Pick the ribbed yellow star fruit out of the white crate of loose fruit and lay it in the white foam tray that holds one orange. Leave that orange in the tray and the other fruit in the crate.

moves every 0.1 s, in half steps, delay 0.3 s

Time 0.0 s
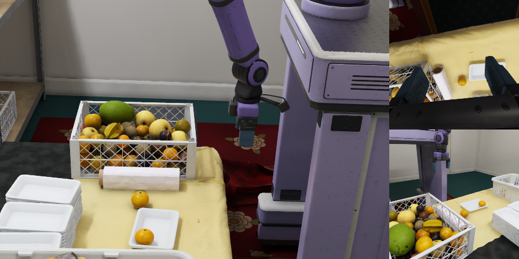C527 R543707638500600500501500400094e514560618

hold
R492502506500504500500
R477502515500512500500
R458504525500520500500
R440506533500528500500
R432506537500534500500
R431506538500536500500
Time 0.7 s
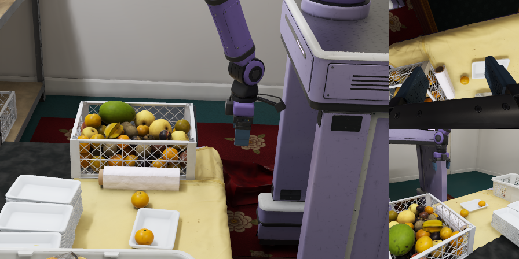C527 R538707641500600500493500400094e509559624

R432506540500536500500
R434506538499536502500
R432506537499536502500
R436506535500534500500
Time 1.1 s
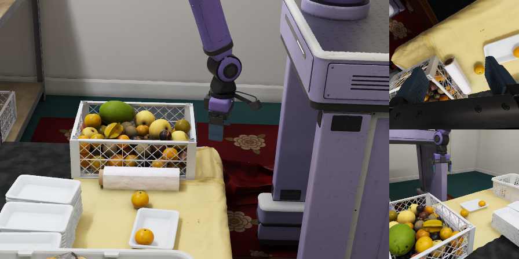C527 R523708649501600500467501406094e500558641

R436506535500536500500
R438504534500536500500
R436504535502536501500
R439506532502536501500
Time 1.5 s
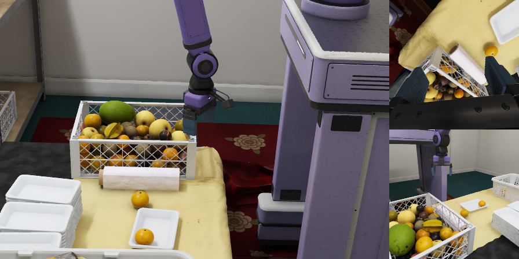C527 R507710658501600500440500420094e495557656

R440506533499536502500
R439506535499536502500
R439506535500534500500
R438506534500536500500
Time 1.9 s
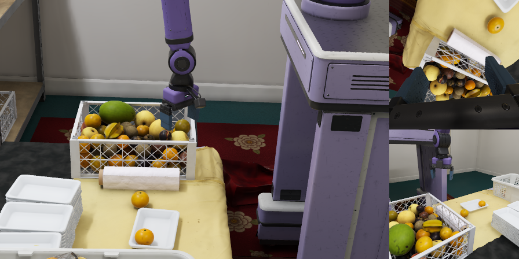C527 R495711664500600500423500437094e492557667

R439506535500536500500
R438508534500534500500
R438508534500534500500
R439510535500536500500
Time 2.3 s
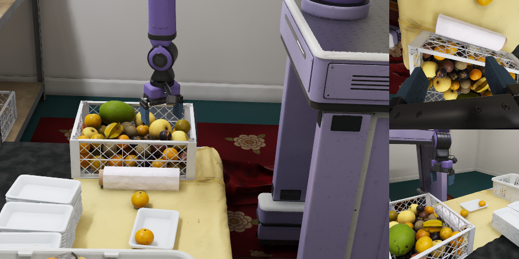C527 R480712673501600500407501463094e491559673

R436510535500536503500
R435512537500536503500
R436514535500536500500
R432516537500536500500
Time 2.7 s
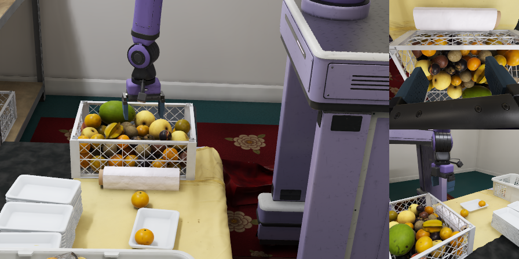C527 R467714679500600500401500486094e490563676

R431516536500534500500
R434516538500534500500e496540507
R440516533500530503500e496538507
R454512527500522503500e499530504
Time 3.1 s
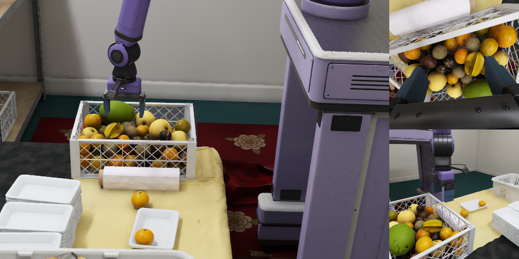C527 R451717688501600500401501515094e489571675

R476508513500512500500
R490504505500506500500
hold
hold
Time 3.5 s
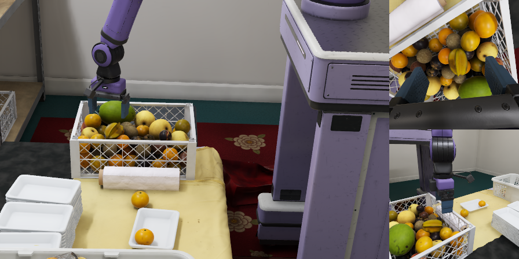C527 R443720693501600500404501529094e489578676

hold
hold
R505506510497498503476
R510516522490496505500
R515530539482494509500
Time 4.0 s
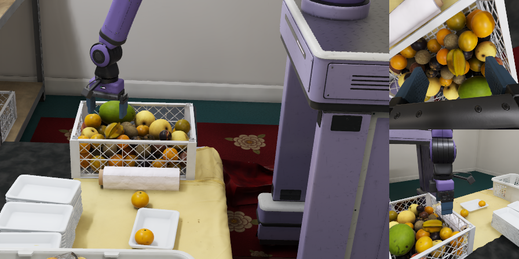C527 R442720693500600500405500530094e489578676

R517540545477494512500
R517550545476494513500
R514558536477494512500
R507556516486496507500
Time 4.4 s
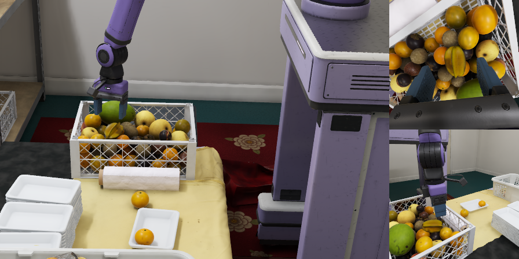C527 R445726700495599489404498527070e489581697

R500548500495498503500
R498540493
R500530497
R498516493
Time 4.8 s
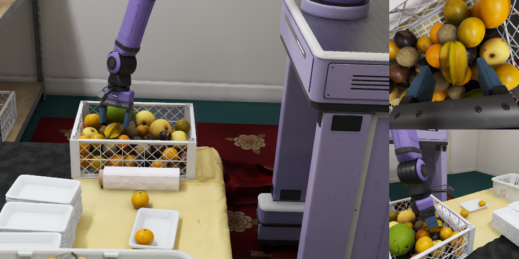C527 R446738704490597478403496524070e492593714

R501510496
hold
hold
R500500500500500500477
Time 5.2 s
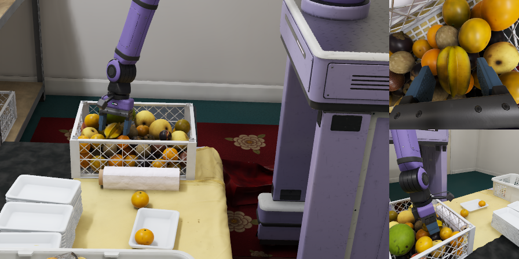C527 R446742703490597477403496524070e492598713

hold
R501500498
hold
hold
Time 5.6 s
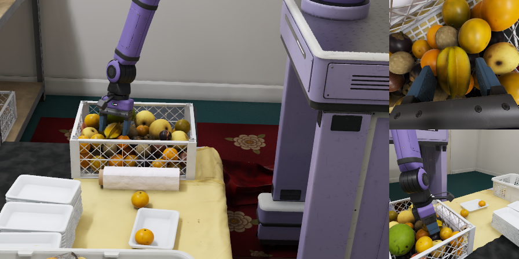C527 R446742703490597477403496524051e492598713

R500500500500500500496
hold
hold
R502486501500500500504
R502466501
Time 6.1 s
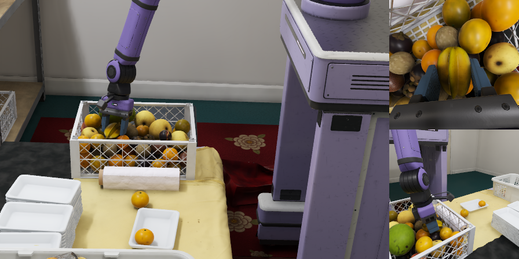C527 R446742703490597477403496524050e492598713

R503442503
R507424498
R516418475500498497500
R528424445498496493500
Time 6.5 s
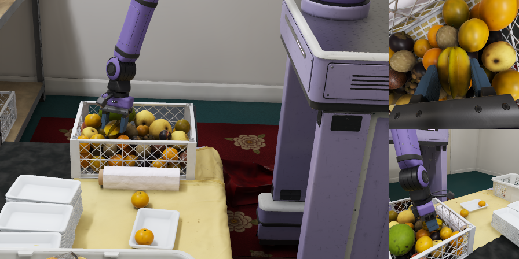C527 R446737703490597477403496524049e492590714

R539448417498496493500
R542476401499496492500
R544494393498496490500
R544498393498496490500
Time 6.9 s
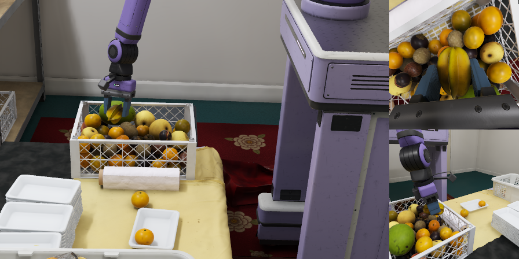C527 R451719694493597477403499522049e490573709

R544498396498496493500
R545500391498496493500
R543500397499496492500
R544502393498496490500
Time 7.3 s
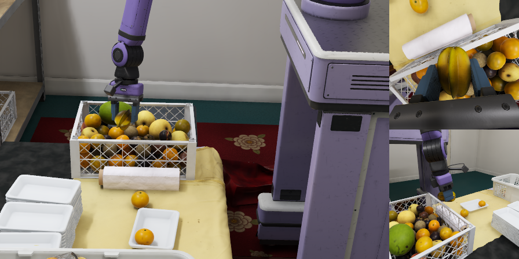C527 R459719673500597475402505520049e489571694

R542504394496496492500
R544512398496494492500
R543524397498496493500
R539538405498496493500
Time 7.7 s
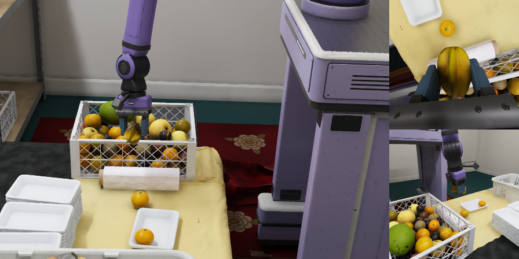C527 R468719651506596474402511517049e489571676

R538556412498496493500
R536570420498496493500
R530576434498496493500
R525576445500498494500
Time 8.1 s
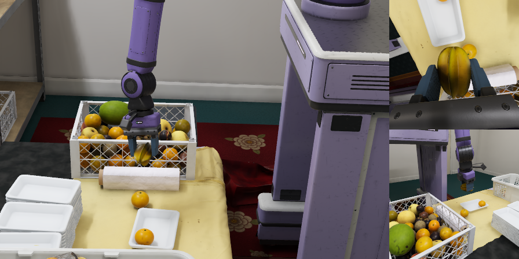C527 R477725629513595473402517513049e492579659

R519564459500498497500
R512542473
R505520488
R501506496
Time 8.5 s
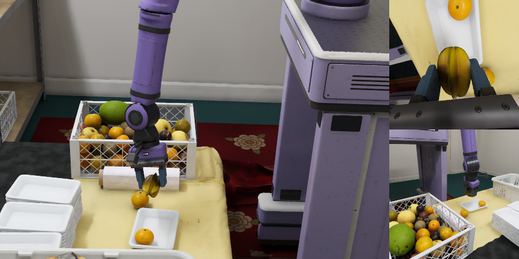C527 R484741615519594473403522511049e497596647

hold
hold
hold
hold
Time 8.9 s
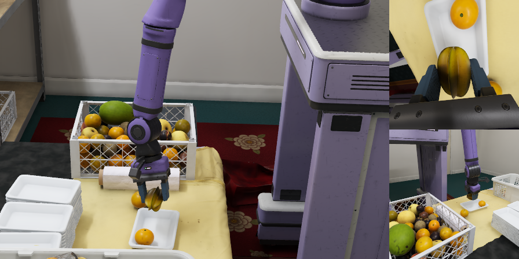C527 R484745613519594473403522510049e498599646

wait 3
R504514498
R508530494
R512548489500502497500
R509560486
R508558491
R504544498
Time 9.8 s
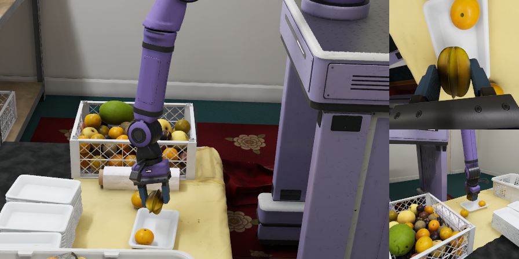C527 R485750612519594473403522510049e499605644

R502530501
R500522500
hold
R500504500
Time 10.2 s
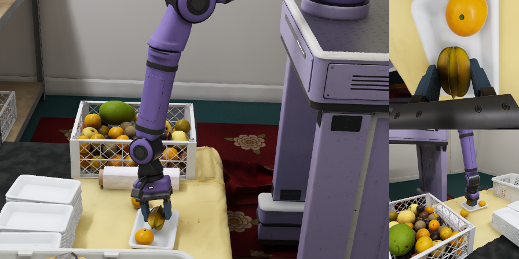C527 R487761611520594473403524511049e503616643

hold
hold
R502504501502500501513
hold
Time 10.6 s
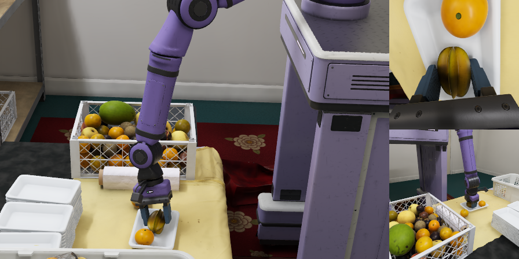C527 R486762610520594472403524511049e503617643

hold
hold
R500494500
R497480503
R494460508e477454517
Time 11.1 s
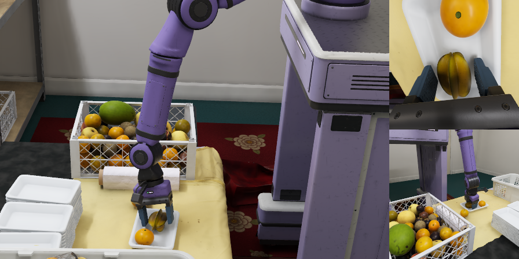C527 R487763611520594473403523511062e504617643

R492440512e472432521
R500424513498500499532e470414517
R511412512
R522410511500500500500
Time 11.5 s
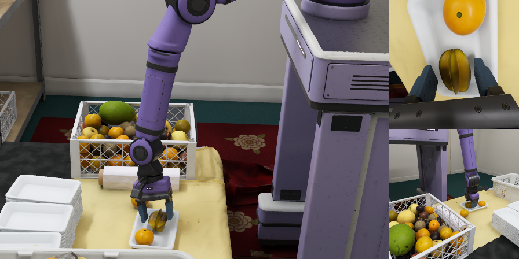C527 R486756612519594473403523511062e500608646

R533418507
R533434504
R524452502
R514472502
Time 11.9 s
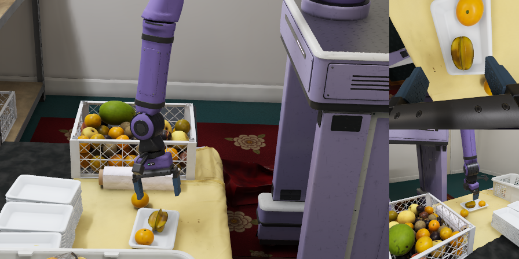C527 R488738614519594472403523511094e495588650

R507490501
hold
hold
hold
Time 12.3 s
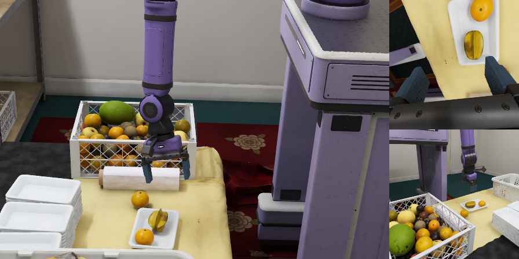C527 R493729614519594473403523511094e494581651

hold
hold
hold
hold
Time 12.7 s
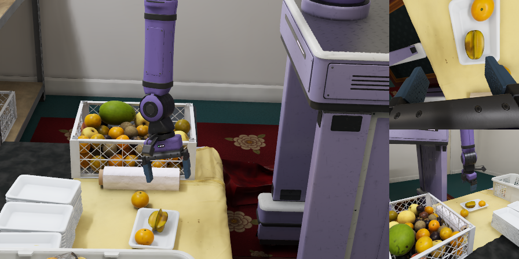C527 R493729614520594473403523511094e494581651

hold
hold
hold
hold
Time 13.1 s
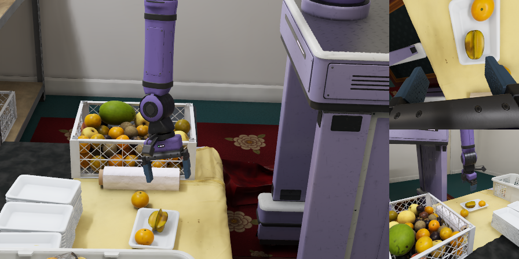C527 R493729614520594473403523511094e494581651

hold
hold
hold
hold
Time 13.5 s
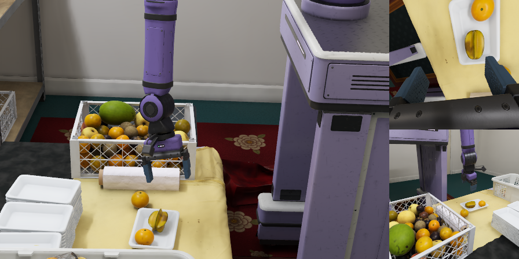C527 R493729614520594473403523511094e494581651

done
